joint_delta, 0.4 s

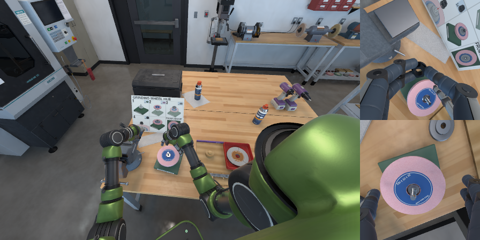R joints 4 4 108 22 -80 144, 528 -216 1064, -3 -3 -100, -83 -56 4, 126, tips 0 -74 146, 12 73 146, -12 73 147. L joints -20 19 97 35 -67 123, 641 -53 1165, 38 -19 -91, 27 -91 30, 10, tips 0 15 144, 12 -12 147, -12 -13 147. Torso joints 831. Base. Camera 104 -39 1836, 59 -33 -74, -49 -87 0

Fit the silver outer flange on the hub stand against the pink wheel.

R609509471562478400468t500520500i500478500m500479500 L500500500500500500490t500491497i500507497m500509496
